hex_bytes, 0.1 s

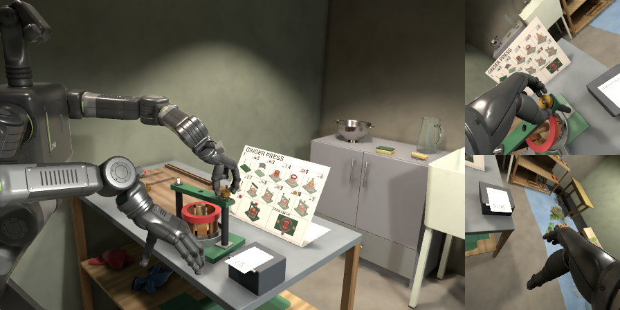R -125 444 703, 0 100 0, 100 0 -4, 96, tips 15 -12 123, 21 106 124, 4 106 125, -13 107 122, -28 104 102. L -19 426 1068, 0 100 0, -78 0 -62, 36, tips 15 -21 125, 24 -72 125, 6 -72 125, -10 -40 66, -21 -39 59. Base. Camera 1434, 0 28 96, 100 -1 0

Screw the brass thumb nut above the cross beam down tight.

800800800800800800000800800800800800800800800800800800800800800800803802800800800800B648017DA8007FA820800800820800800800800800800800800800800
